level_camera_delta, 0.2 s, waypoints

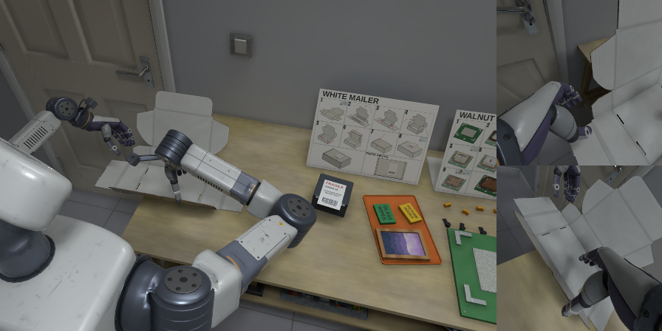R -196 815 696, 4 99 -16, -21 17 96, 96, tips 15 -12 123, 21 104 125, 4 106 125, -12 107 122, -27 103 103. L -403 849 892, 47 80 -38, -37 -21 -90, 55, tips 15 -12 124, 21 -81 125, 4 -82 125, -12 -82 121, -27 -84 109. Base. Camera 894, 1 72 69, 100 -2 0

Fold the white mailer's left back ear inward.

R500555500499487500500t500500500i500502500m500500500r500499500l500502500 L500501501500500500501t500500500i500500500m500500500r500500500l500499500
